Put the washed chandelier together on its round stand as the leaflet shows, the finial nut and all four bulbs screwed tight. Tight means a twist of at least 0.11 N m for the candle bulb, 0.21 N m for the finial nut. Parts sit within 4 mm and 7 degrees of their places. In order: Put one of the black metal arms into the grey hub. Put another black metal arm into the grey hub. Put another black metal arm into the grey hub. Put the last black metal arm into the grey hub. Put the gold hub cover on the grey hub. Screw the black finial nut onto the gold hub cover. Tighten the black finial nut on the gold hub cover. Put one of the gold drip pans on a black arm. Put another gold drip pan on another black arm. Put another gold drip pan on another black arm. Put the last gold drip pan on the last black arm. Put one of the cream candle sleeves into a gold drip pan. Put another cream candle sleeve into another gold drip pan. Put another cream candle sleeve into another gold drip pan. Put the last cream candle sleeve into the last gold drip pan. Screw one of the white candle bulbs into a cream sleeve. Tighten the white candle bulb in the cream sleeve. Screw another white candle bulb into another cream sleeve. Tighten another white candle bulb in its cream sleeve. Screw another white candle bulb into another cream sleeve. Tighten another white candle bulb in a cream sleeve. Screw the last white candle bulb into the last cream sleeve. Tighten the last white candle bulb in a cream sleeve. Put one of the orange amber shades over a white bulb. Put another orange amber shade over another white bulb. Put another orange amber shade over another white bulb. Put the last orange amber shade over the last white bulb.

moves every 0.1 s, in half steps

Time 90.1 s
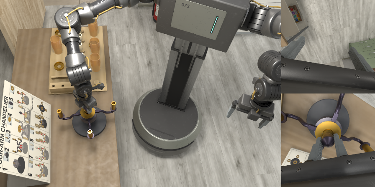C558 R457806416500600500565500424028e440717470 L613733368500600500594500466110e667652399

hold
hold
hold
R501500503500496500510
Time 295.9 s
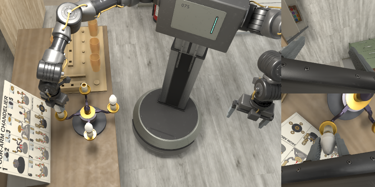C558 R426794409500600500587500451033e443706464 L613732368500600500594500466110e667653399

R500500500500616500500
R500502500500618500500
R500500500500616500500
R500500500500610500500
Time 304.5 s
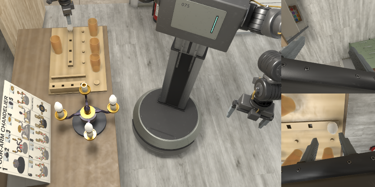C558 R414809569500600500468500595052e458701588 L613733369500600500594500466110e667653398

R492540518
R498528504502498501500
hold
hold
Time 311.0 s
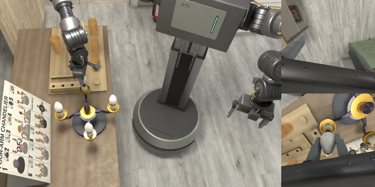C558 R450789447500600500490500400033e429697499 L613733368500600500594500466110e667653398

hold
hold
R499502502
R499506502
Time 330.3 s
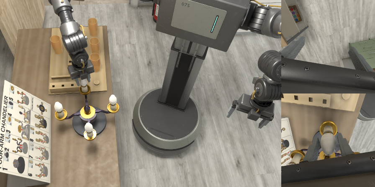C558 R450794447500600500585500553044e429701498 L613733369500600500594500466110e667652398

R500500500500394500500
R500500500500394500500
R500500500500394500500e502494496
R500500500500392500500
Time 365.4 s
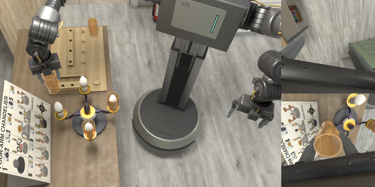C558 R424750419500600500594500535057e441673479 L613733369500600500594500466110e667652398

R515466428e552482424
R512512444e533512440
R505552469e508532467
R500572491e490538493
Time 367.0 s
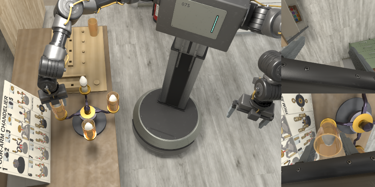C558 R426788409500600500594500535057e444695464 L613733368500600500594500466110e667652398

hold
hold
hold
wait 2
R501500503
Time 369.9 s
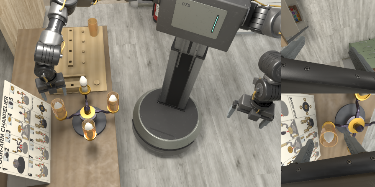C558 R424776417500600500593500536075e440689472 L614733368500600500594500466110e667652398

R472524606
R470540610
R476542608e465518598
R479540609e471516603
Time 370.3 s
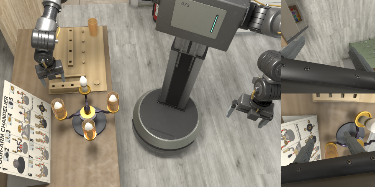C558 R418783440500600500593500536075e431692493 L613733369500600500594500466110e667652398

R486534610
R491532612
R493530613
R497532615
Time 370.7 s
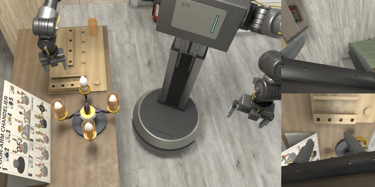C558 R416790463500600499593500536075e427697515 L614733369500600500594500466110e667652398

R503530615
R510526614500498500500
R514522614
R517522613
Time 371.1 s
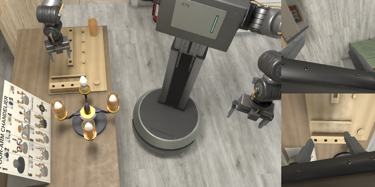C558 R418795486500600499593500536075e429705540 L613733369500600500594500466110e667652398

R519522614e533528607 Le500498500
R518522616e537510602
R517520617e543494598
R522518613e548486594
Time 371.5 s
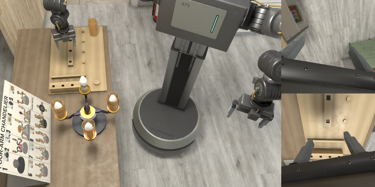C558 R422800510500600499593500536075e437709561 L613733369500600500594500466110e667652398

R528514613e552482589
R532512613
R538508609
R546506608e574486584
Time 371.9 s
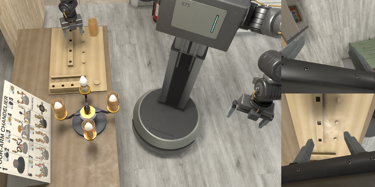C558 R429802533500600500593500536075e449705580 L613733369500600500594500466110e667652398

R552504609e582490581
R554502603e586486576
R559500603e591484570
R561498602e599482567
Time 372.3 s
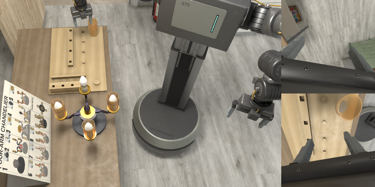C558 R441803555500600500593500536075e467702596 L613733369500600500594500466110e667652398

R555500593500498500500e591490552
R547508580e575490538
R534520555e540486518
R517532530e511494505
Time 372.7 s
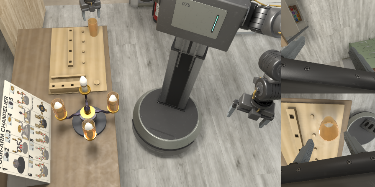C558 R450805569500600500593500537075e483699605 L614732369500600500594500466110e667652398

R504530511
R499516502
R500504500
hold
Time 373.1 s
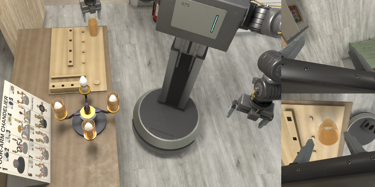C558 R449808570500600500593500537075e483700605 L613733369500600500594500466110e667652398

hold
hold
R498526499
R498550499
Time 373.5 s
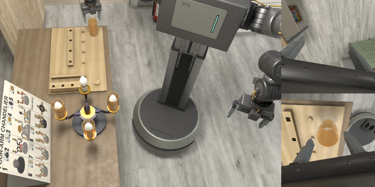C558 R450812570500600500593500537075e482701605 L614733368500600500594500466110e667652398

R498554499
R500540500502500501500
R500522500
hold
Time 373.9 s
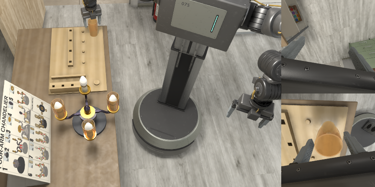C558 R449819570500600500593500537075e480708604 L613733369500600500594500466110e667652398

hold
R503500499500500500475
hold
R500500500
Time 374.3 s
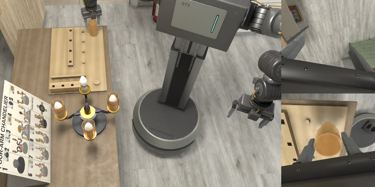C558 R449819570500600500593500537058e480708604 L613733369500600500594500466110e667652398

hold
hold
hold
R500496500
R500482500500500500504
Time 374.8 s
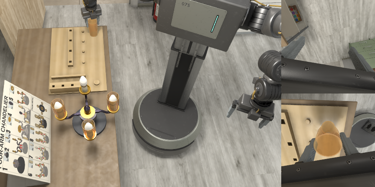C558 R449818570500600500593500537057e480708604 L613733369500600500594500466110e667652398

R500468500
R500460500e509472504 Le500502500
R502460501e511476505
R502474501e507484503
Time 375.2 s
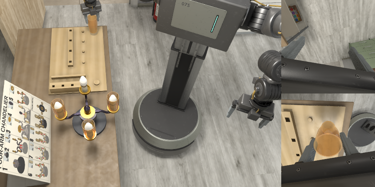C558 R450810570500600500593500537057e482703605 L613732369500600500594500466110e667652398

R500490500
hold
hold
R497496472 Le499508506
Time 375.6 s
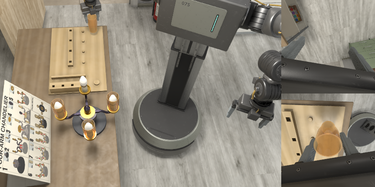C558 R449810570500600500593500537057e482702605 L613733369500600500594500466110e667652398

R494490440
R492486411
R489484394
R487488387e410516442
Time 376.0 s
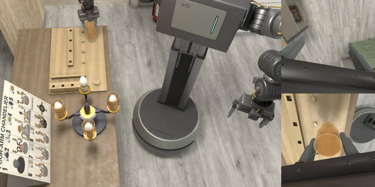C558 R447807551500600500593500537057e470702598 L614732369500600500594500466110e667653399

R489488388
R487484387
R489484388
R489484388e419516411
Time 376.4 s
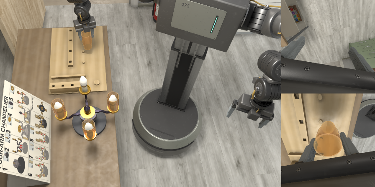C558 R445804528500600500593500537057e451705582 L613733369500600500594500466110e667653398

R490486386
R487484387
R489484388
R489482388
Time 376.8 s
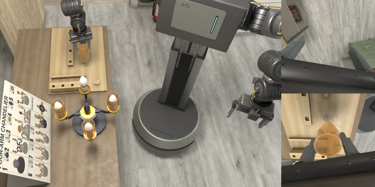C558 R443801504500600500593500537057e437707561 L613733369500600500594500466110e667653398

R490478390
R491468393
R492456400
R493452422
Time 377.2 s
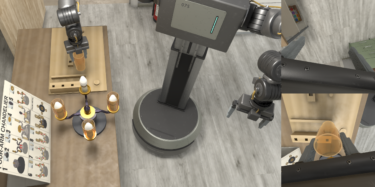C558 R441794483500600500593500537057e429708541 L613733368500600500594500466110e667653398

R497452444
R500454456e493482462 Le502500501
R499452462e495468463 Le502500501
R500448467e499454469
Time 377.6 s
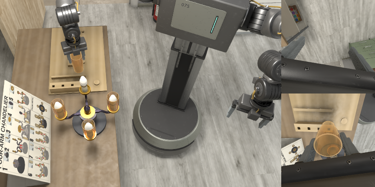C558 R440784474500600500593500537057e427704531 L613733369500600500594500466110e667653398

R501446474e499450478
R500444476e502454477
R503432475e504440477
R503414475e510422478
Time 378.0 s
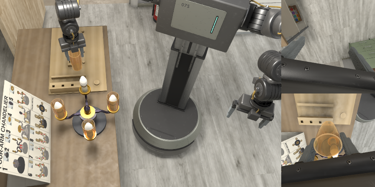C558 R441771469500600500593500537057e428694526 L613733369500600500594500466110e667653398

R503398473e516412479
R507392470e521410479
R517402457e525408465
R529422436e529414441
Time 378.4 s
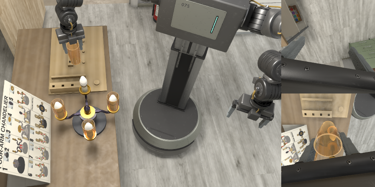C558 R443751461499600500593500537057e432675521 L613732369500600500594500466110e667653398

R539458423e526436422
R543496419e523462416
R536530435
R520558465
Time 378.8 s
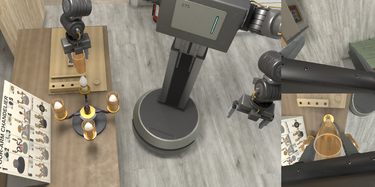C558 R451751447499600501593500537057e437666505 L614733368500600500594500466110e667653398

R504574491
R498580504
R498580504e482556487
R500580500e481562489
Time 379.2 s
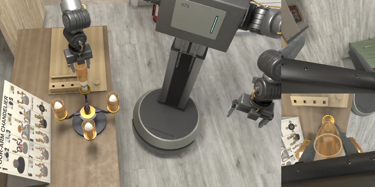C558 R451768446500600500593500537057e434675500 L613732369500600500594500466110e667653398

R501578498e483558488
R501578498e486558487
R500572500e490554489
R500566504e493548490
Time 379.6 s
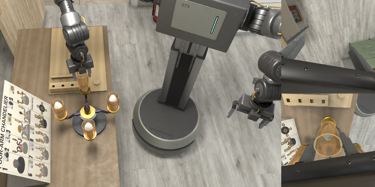C558 R451784446500600501593500537057e431687497 L613733368500600500594500466110e667653398

R501546503e494538495
R500520500e496518500
R500504500
hold
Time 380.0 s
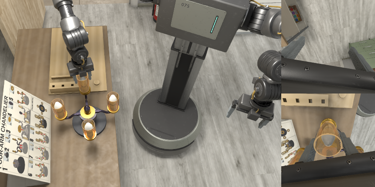C558 R451788446500600500593500537057e430692496 L613733369500600500594500466110e667653398

hold
hold
hold
R500504500
R500508500
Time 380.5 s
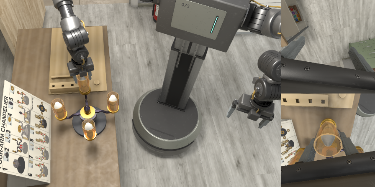C558 R451788446500600500593500537057e430692496 L613733369500600500594500466110e667653398

R502510501
R502508501e497512503
R500508500e496516505
R500508500e496516505
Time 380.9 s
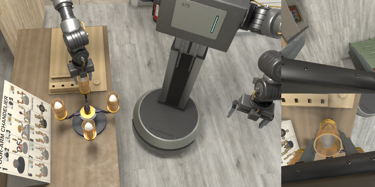C558 R451790446500600500593500537057e430694496 L613733368500600500594500466110e667653398

R500508500
R500508500
hold
hold
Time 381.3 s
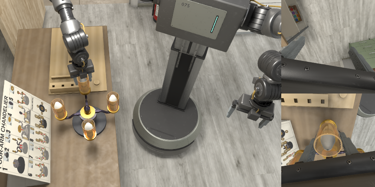C558 R451792446500600500593500537057e430696496 L613733369500600500594500466110e667653398

R500500500
hold
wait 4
R500500500500500500515
hold
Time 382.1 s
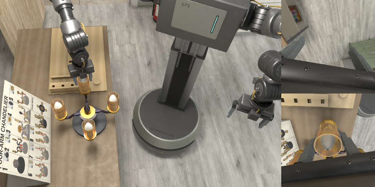C558 R451792446500600500593500537068e430696496 L613733369500600500594500466110e667653398

hold
hold
R500486500
R502462501
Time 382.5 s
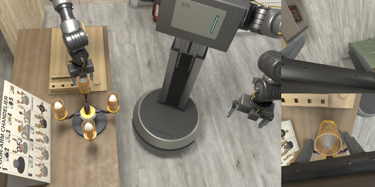C558 R451790446500600500593500537072e430695497 L613733368500600500594500466110e667653398

R502438501
R501424503
R495418511
R485422524e500458539
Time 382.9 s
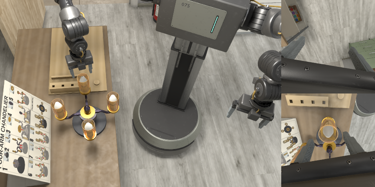C558 R450774448500600500593500537072e430689501 L613733368500600500594500466110e667653398

R471438544e497464560
R459460567e493492580
R456480574e493512584
R461490563e496510573
